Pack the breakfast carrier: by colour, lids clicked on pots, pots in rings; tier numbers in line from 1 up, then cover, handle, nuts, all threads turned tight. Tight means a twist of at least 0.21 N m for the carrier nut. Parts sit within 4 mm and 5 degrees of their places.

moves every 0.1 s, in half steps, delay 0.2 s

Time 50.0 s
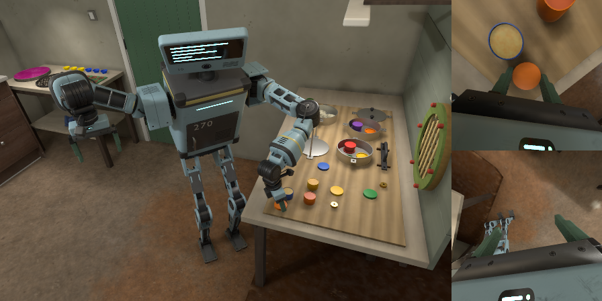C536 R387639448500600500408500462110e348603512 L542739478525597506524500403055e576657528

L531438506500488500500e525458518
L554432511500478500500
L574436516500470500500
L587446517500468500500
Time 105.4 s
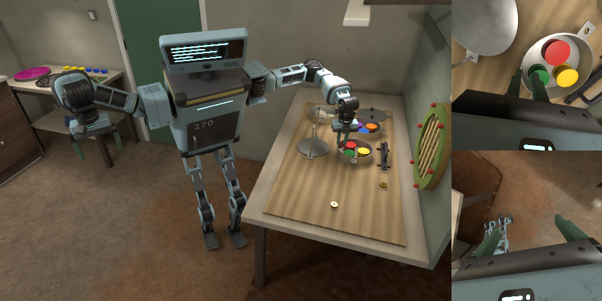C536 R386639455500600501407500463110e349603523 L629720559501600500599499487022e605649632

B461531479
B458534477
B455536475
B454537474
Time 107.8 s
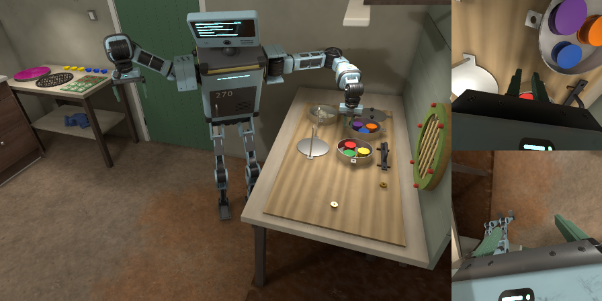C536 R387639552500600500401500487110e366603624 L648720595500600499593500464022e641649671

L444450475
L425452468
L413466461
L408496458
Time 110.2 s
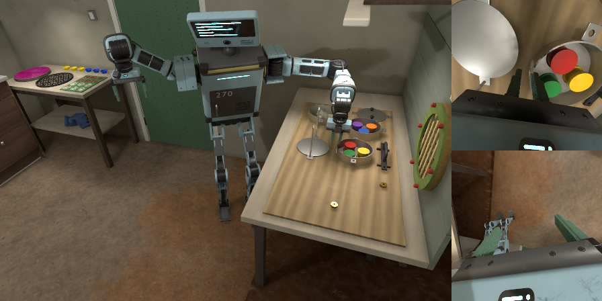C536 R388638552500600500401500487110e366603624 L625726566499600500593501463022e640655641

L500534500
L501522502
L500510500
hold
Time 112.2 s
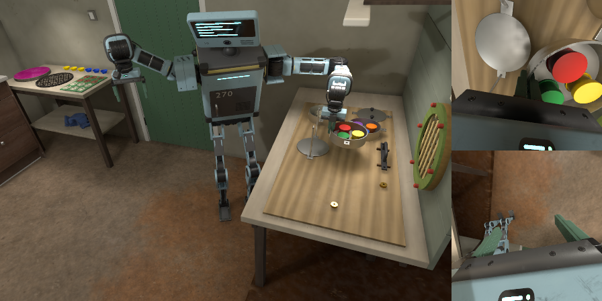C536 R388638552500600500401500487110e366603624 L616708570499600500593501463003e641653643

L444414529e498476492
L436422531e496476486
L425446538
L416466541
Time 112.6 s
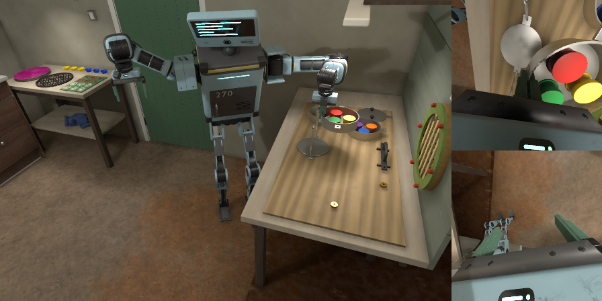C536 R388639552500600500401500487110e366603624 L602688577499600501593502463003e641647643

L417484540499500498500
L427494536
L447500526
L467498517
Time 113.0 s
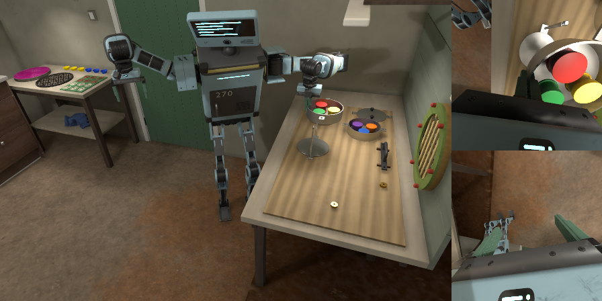C536 R388639552500600500401500487110e366603624 L585684586499600501593501464003e640645638

L486498508
hold
hold
L499496498499500496500
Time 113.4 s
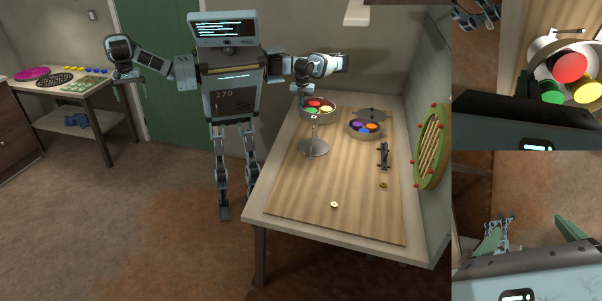C536 R388638552500600500401500487110e366603624 L581684589498600501593502463003e639645637

hold
L500498500497500497500
hold
L502496499499500496500
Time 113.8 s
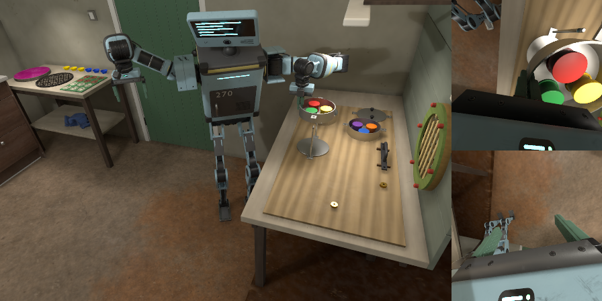C536 R388638552500600500401500487110e366603624 L580684588499600501593501463003e639645636

L502496499
hold
L500500500
L500510500499498496500
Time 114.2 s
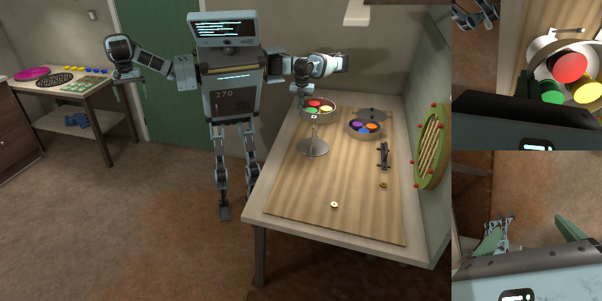C536 R388638552500600500401500487110e366603624 L581684588499600501593501463003e639645636

L502522499
L504534499499498496500
L504542499
L502540499
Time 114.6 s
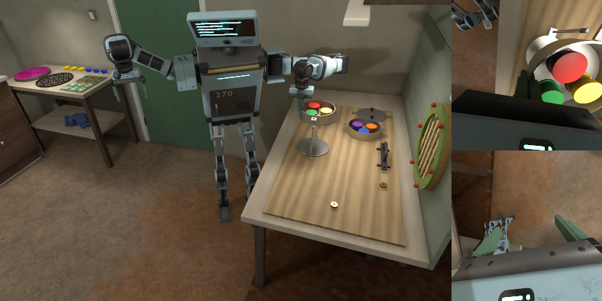C536 R388638552500600500401500487110e366603624 L581689588500600501593500464003e639647637

L500530500
L500520500
L501516502
hold
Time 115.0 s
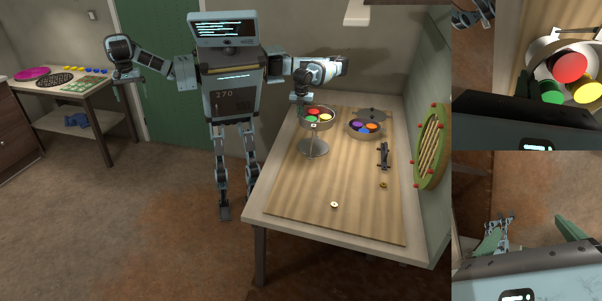C536 R388638552500600500401500487110e366603624 L581697588500600501594500465003e640649638

L502500499
hold
hold
hold
L500500500
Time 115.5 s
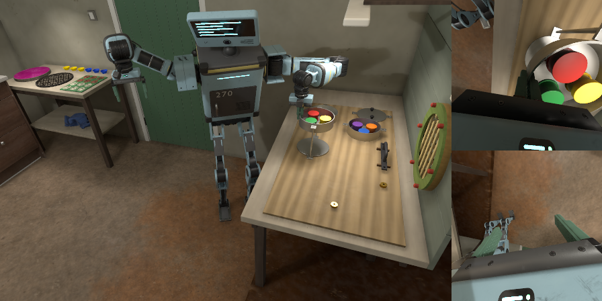C536 R388638552500600500401500487110e366603624 L581698588500600501594500465003e640650638

L500502500
L500506500
L500508500
L500512500
L500512500
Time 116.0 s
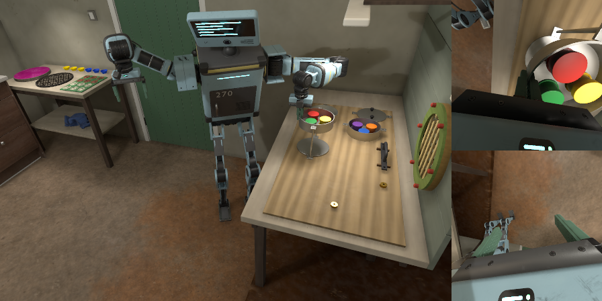C536 R388638552500600500401500487110e366603624 L581699588500600501594500465003e640650638

L500508500
hold
hold
hold
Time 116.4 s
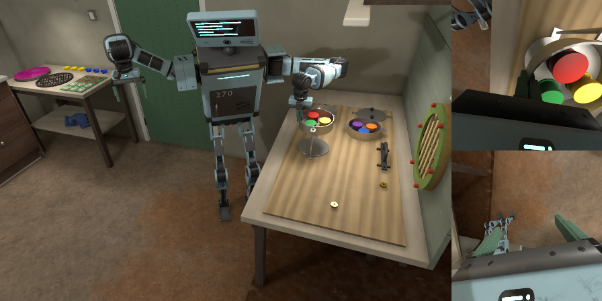C536 R388639552500600500401500487110e366603624 L581701588502600502594499465003e640651637

hold
L499498498
L499494498494500502500
L499490498492500502500
L500486500492500502500
L500488500494500500500
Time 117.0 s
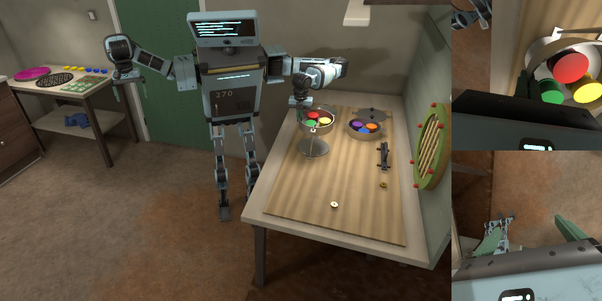C536 R388639552500600500401500487110e366603624 L581701588500600500594499465003e640651639

L500490500496498499500
hold
L502496499498500499500
L502496499
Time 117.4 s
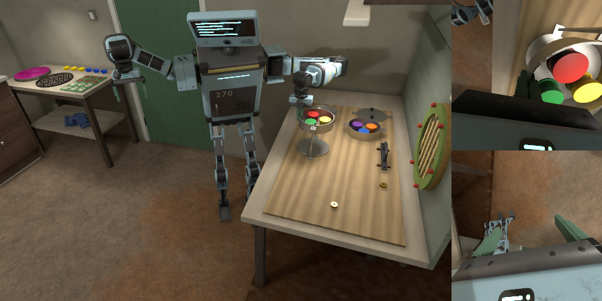C536 R388638552500600500401500487110e366603624 L581699588498600496594500465003e640650641

L500496500
L500496500499500496500
hold
hold
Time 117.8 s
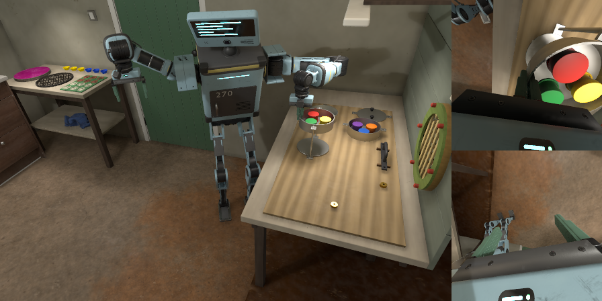C536 R388638552500600500401500487110e366603624 L581699588498600496594500465003e640650641

L500498500
L500500500
L500504500497500497500
L499508498
L500510500498498499500
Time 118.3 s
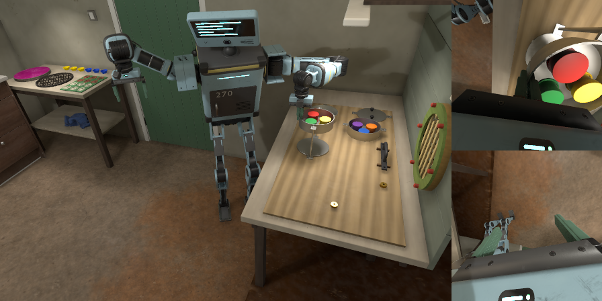C536 R388638552500600500401500487110e366603624 L581700588498600496594500465003e640650641

L500510500
hold
hold
hold
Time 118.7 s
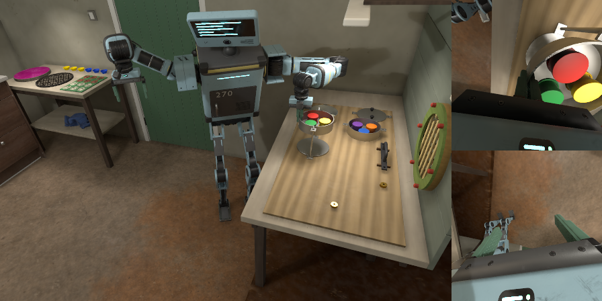C536 R388638552500600500401500487110e366603624 L581702588498600495594500466003e640651641

hold
hold
L500508500
L500522500
L500542500e502504499
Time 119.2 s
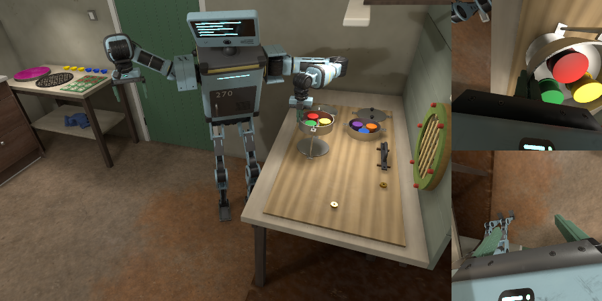C536 R388638552500600500401500487110e366603624 L581703588498600494594500466003e640651641

L502558499499500496500
L502564499
L502566499
L502568499
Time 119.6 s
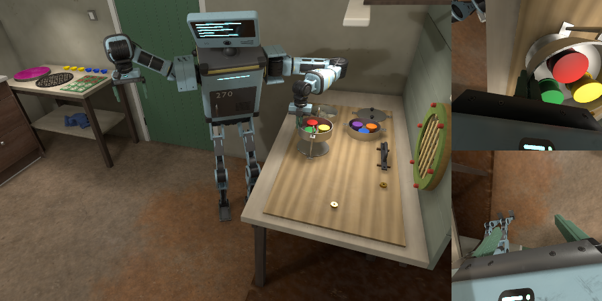C536 R388638552500600500401500487110e366603624 L581715588498600495594500466003e640654641

L500564500
L500552500
L502538499
L502524499
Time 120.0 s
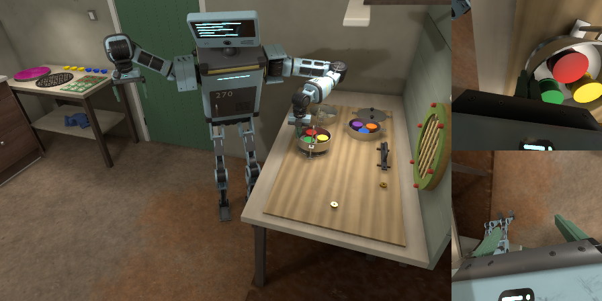C536 R388638552500600500401500487110e366603624 L581730588498600495594500466003e640659640

L502518499500500500519
L502514499
hold
hold
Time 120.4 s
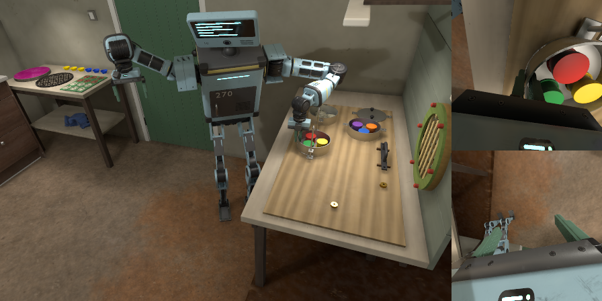C536 R387639552500600500401500487110e366603624 L581734588498600495594501466022e639660639

L499496502
L499486502
L500470500
L502446499
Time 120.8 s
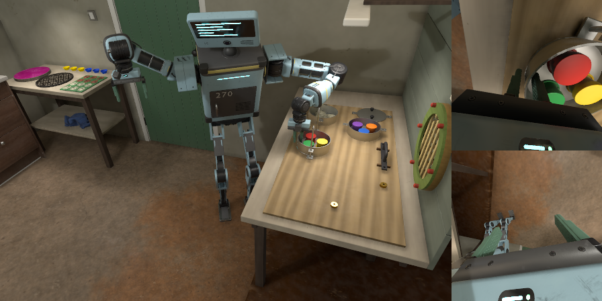C536 R387639552500600500401500487110e366603624 L581733588498600495594500466022e640660639

L506428498500498500500
L519432493500492500500
L537444484502484499500
L562450476502474499500
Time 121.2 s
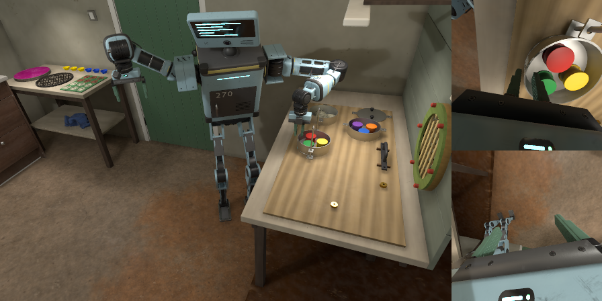C536 R387638552500600500401500487110e366603624 L583720587498600494595500468022e641656642

L581450471502466499500
L592456482502462501500
L597466500502462501500
L599480522500462500500
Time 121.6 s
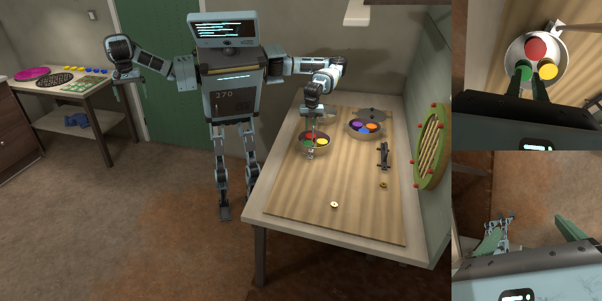C536 R388639552500600500401500487110e366603624 L599709582499600496600500491022e642652649

L601492540500462500500
L602500550502464499500
L599502555502464499500
L596504558502462499500e491494575
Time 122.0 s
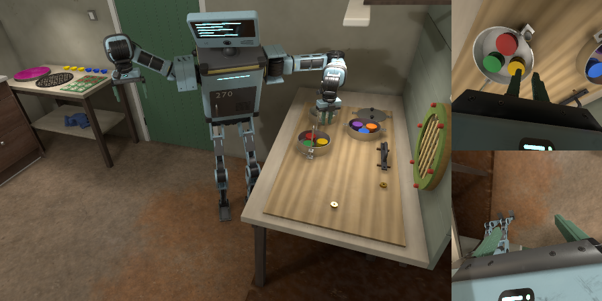C536 R388638552500600500401500487110e366603624 L621707589500600497598501520022e642649666

L595508562502462499500e487500569
L591514565502464499500
L590516567500464500500
L585520571500462500500
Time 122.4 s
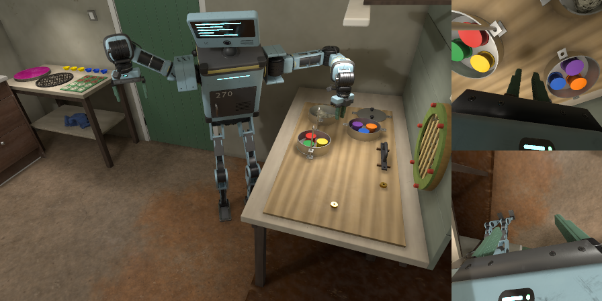C536 R388638552500600500401500487110e366603624 L642708602501600498589501546022e639648681

L581522574502462499500
L579526574502464501500e485500537
L577528575501464502500e484504535
L578528577500464500500e487500528
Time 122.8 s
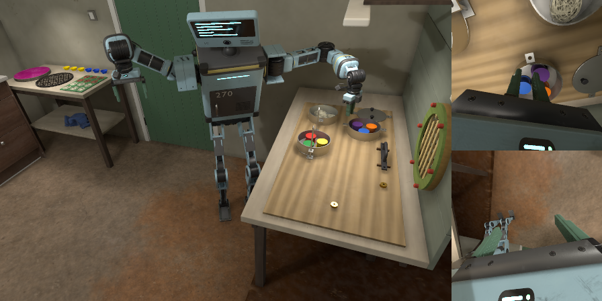C536 R387639552500600500401500487110e366603624 L661713618500600499572501569022e635647691

L578526577502464499500e489498521
L572524570502466499500e495502512
L563522560500470500500
L547516544500478500500
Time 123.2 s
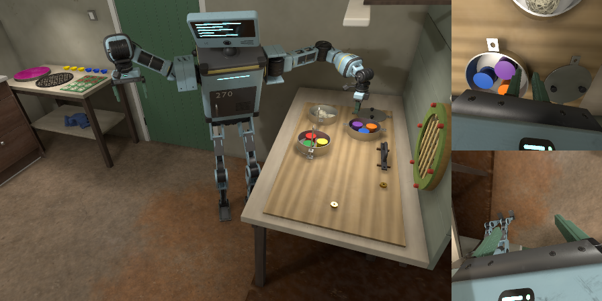C536 R388638552500600500401500487110e366603624 L677719635500600500551500586022e633647696

L528510528500488500500
L512504513500494500500
hold
hold
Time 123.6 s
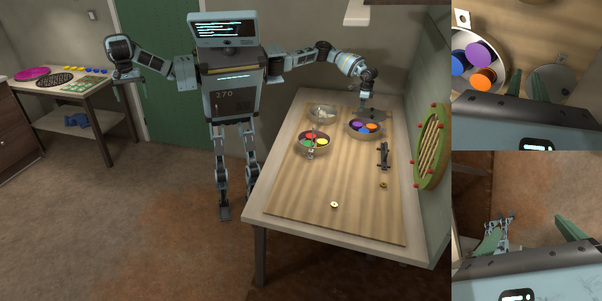C536 R388639552500600500401500487110e366603624 L685722641499600499540501591022e633647696

hold
hold
L501502489
L504502474
L506506453
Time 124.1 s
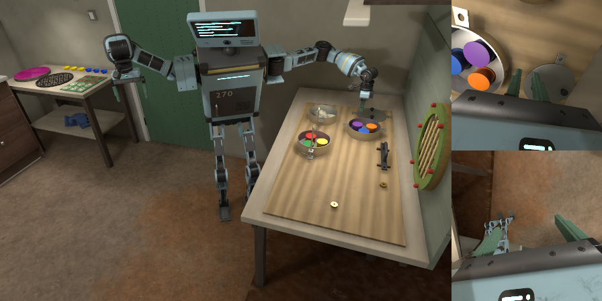C536 R388638552500600500401500487110e366603624 L685722641500600499540501592022e633647695

L507510440
L506518443
L505526457
L504538476499500498500
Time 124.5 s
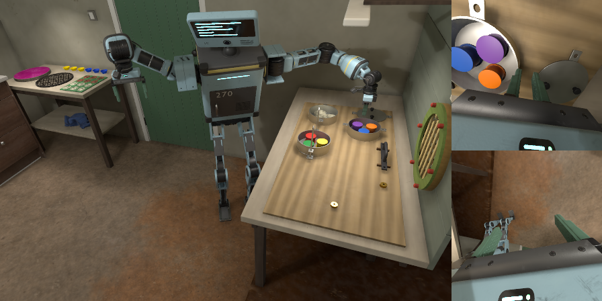C536 R388638552500600500401500487110e366603624 L686724630499600499540501592022e637648686

L502546491e506514484
L500538500e502508491
L500524500500500500478e502506493
Le499502498
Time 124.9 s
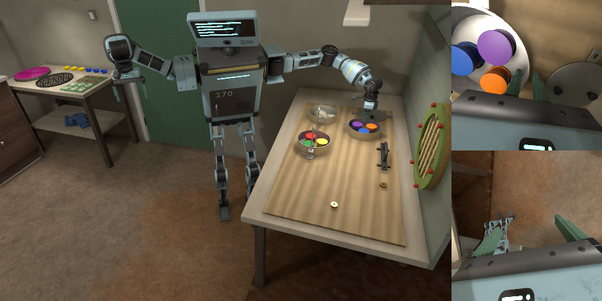C536 R388638552500600500401500487110e366603624 L687733627500600499540501592022e639650681

L499502498
hold
L500498500
L500488500
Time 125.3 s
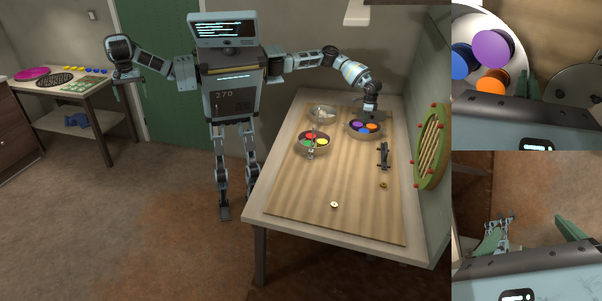C536 R387638552500600500401500487110e366603624 L687734627500600500540500591003e639650681

L498470501
L493440498
L489416497
L482418494
L480436493
